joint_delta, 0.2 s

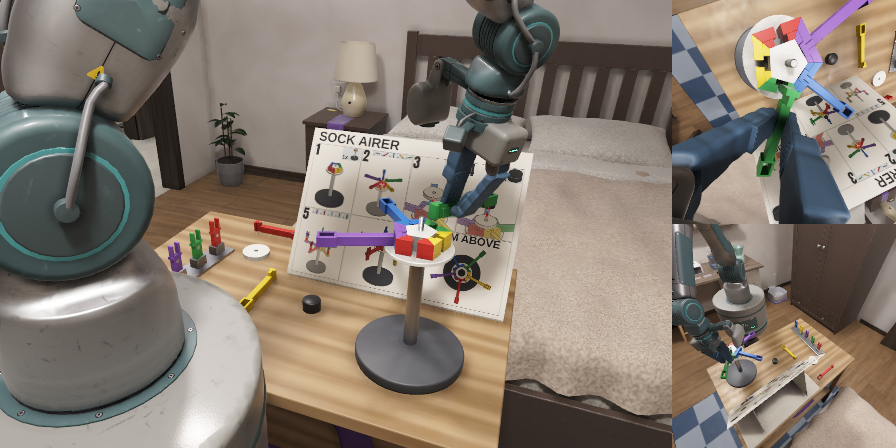R joints 18 28 112 19 43 -16, 504 -106 245, 6 24 -97, 28 93 24, 11. Torso joints 249. Camera -121 -410 543, 69 58 -44, 65 -76 1

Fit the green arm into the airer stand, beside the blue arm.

R503502503501496494489
